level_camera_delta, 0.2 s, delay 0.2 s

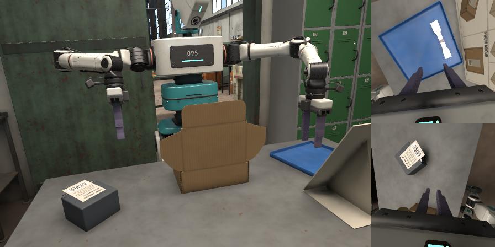R -249 278 845, 6 96 -26, -20 27 94, 22. L 455 353 886, 0 100 0, 13 0 -99, 68. Base. Camera 460, -2 28 96, 100 6 0

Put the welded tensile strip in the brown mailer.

R500500500 L586514466500468501500 B500500500
